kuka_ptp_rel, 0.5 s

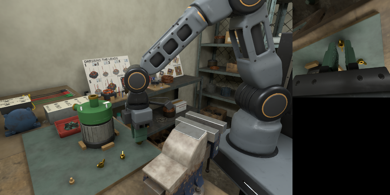R joints 12 16 117 1 47 -20, 442 -78 963, 0 1 -100, -13 99 1, 17. Torso joints 499. Base. Camera 546 368 1259, -26 -90 -34, -96 29 -2

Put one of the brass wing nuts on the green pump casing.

PTP_REL {A1 0.06, A2 1.13, A3 0.27, A4 0.05, A5 -1.42, A6 0.16}
